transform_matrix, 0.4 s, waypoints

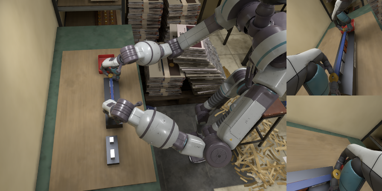R 760 -138 83, 1 1 -100, 76 -65 0, 14, tips 24 32 133, 26 79 135, 9 54 92. L 770 151 84, 0 0 -100, -53 84 0, 12, tips 25 -36 134, 26 -82 136, 9 -54 92. Camera 774 794 1126, -14 -59 -80, -99 16 6
right matrix: 0.648 0.761 0.008 0.760 0.761 -0.648 0.015 -0.138 0.016 -0.004 -1.000 0.083; gripper: 0.014; thumb: 0.024 0.032 0.133; index: 0.026 0.079 0.135; middle: 0.009 0.054 0.092
left matrix: -0.845 -0.535 0.000 0.770 -0.535 0.845 0.003 0.151 -0.002 0.002 -1.000 0.084; gripper: 0.012; thumb: 0.025 -0.036 0.134; index: 0.026 -0.082 0.136; middle: 0.009 -0.054 0.092

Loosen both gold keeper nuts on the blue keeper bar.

right matrix: 0.667 0.745 0.000 0.759 0.745 -0.667 0.003 -0.139 0.002 -0.002 -1.000 0.084; gripper: 0.000; thumb: 0.026 0.051 0.127; index: 0.029 0.065 0.128; middle: 0.009 0.054 0.086
left matrix: -0.857 -0.515 0.000 0.768 -0.515 0.857 -0.007 0.150 0.003 -0.006 -1.000 0.085; gripper: 0.000; thumb: 0.026 -0.051 0.126; index: 0.029 -0.065 0.128; middle: 0.009 -0.054 0.085
